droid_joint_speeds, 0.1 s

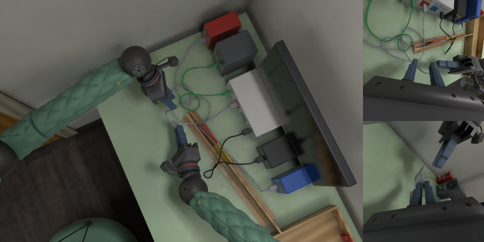R joints 76 46 -124 108 -48 -37 -117, 749 -131 913, 75 58 -33, 50 -16 85, 9. L joints 38 10 -37 80 -116 90 -11, 820 -71 946, -14 -59 -80, -74 -48 48, 31. Torso joints 872. Base. Camera 597 -188 2133, 15 5 -99, 42 -91 2

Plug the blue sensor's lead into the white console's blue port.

[0.06, 0.13, 0.03, -0.13, -0.71, 0.56, 0.21, 1.00, -0.02, -0.01, -0.10, 0.06, 0.20, 0.05, -0.58, 0.72, 0.000, 0.000, 0.000, 0.00]
